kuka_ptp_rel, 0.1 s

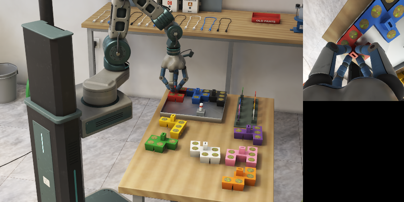R joints -26 59 0 140 0 38 114, 425 -65 856, 3 -2 -100, -83 -56 -2, 25, tips 0 -21 157, 20 0 157, 0 23 157, -19 0 157. Torso joints 538. Base. Camera -1010 -1463 1740, 61 66 -43, 74 -68 1

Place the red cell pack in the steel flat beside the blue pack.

PTP_REL {A1 -0.52, A2 1.29, A3 -0.74, A4 -1.49, A5 0.19, A6 2.12, A7 -1.63}
GRIP(41.7)
SET_middle({middle_x 0.0, middle_y -1.9, middle_z 0.0})
